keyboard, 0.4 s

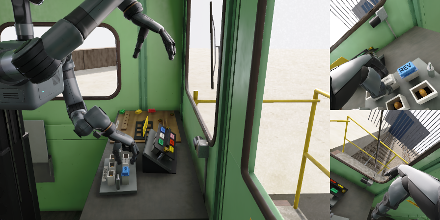R -37 120 947, 0 100 0, 100 0 -6, 96, tips 17 -13 122, 29 106 123, 6 107 125, -18 107 121. L -155 565 1043, 3 100 -2, -99 3 -17, 35, tips 16 -20 124, 26 -71 125, 6 -71 125, -13 -42 61. Base. Camera 639, 0 31 95, 100 -1 0

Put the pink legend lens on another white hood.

L> a1 r4 w1 x1 thumb 0 -1 0 ring 0 1 4
